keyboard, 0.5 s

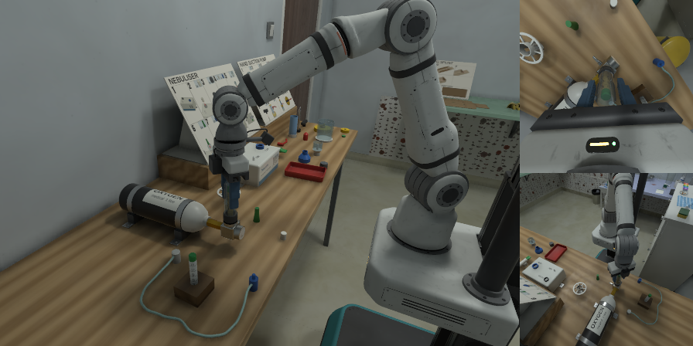R -54 390 639, 0 100 1, 42 0 -91, 40. Camera 532, 2 45 89, 100 -4 0

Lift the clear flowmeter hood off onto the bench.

> d1 f1 e59 j1
